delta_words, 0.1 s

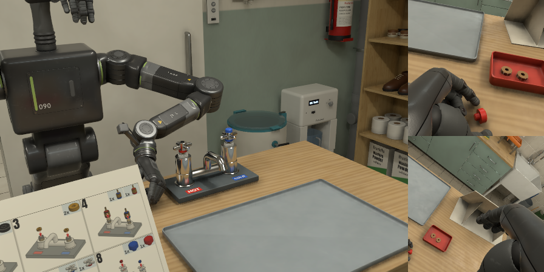R -282 62 1001, 0 100 0, 47 0 -88, 96, tips 15 -12 123, 21 106 124, 4 106 125, -13 107 122, -28 104 102. L -198 538 961, -43 72 -55, -79 0 62, 23, tips 15 -20 125, 16 -73 126, 6 -44 74, -10 -40 66, -21 -39 60. Camera 1402, -1 34 94, 100 4 0

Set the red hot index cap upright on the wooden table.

R right 0 tipaway 0 L up 3 near 1 tipaway 5 tipright 4 open 1t500500500i500500500m500500500r500500500l500500500
